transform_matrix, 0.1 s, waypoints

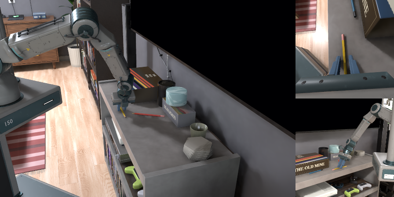R 331 462 695, -37 37 -85, 71 70 0, 22. Camera 1039 -642 1342, -41 81 -41, 89 45 0
matrix: -0.602 0.709 -0.367 0.331 0.606 0.705 0.369 0.462 0.521 0.000 -0.854 0.695; gripper: 0.022

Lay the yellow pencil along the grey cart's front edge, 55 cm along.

matrix: -0.602 0.710 -0.366 0.330 0.608 0.704 0.368 0.463 0.519 -0.001 -0.855 0.706
